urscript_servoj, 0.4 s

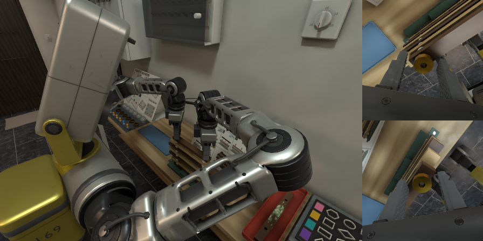R joints 121 29 -108 103 -64 83 -69, 407 -91 983, 0 1 -100, -68 -74 -1, 44. L joints 100 27 -82 102 -78 100 -152, 407 70 982, 0 -1 -100, -74 -67 1, 44. Torso joints 330. Base. Camera 22 -416 1425, 55 66 -52, 76 -65 -1
servoj([2.1165, 0.5124, -1.8807, 1.8043, -1.1155, 1.4415, -1.2107]) # right
rq_move(152) # right
servoj([1.7494, 0.4782, -1.4347, 1.7724, -1.3651, 1.7409, -2.6564]) # left
rq_move(152) # left
set_torso([0.330])
set_base([0.000, 0.000, 0.0000])

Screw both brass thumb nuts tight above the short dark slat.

servoj([2.0953, 0.5674, -1.8671, 1.8150, -1.1448, 1.4652, -1.3917]) # right
servoj([1.7533, 0.5344, -1.4401, 1.8143, -1.3582, 1.7454, -2.5190]) # left
